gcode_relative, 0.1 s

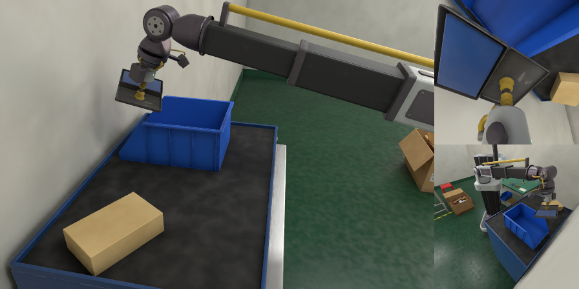R 722 584 192, 28 25 -93, -90 -27 -34, 0. Camera -29 873 510, 71 -50 -50, -56 -83 2

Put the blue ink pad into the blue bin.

G91 G1 X5.8 Y-6.1 Z-6.7 A-1.5 B2.4 C-2.6 S0.0
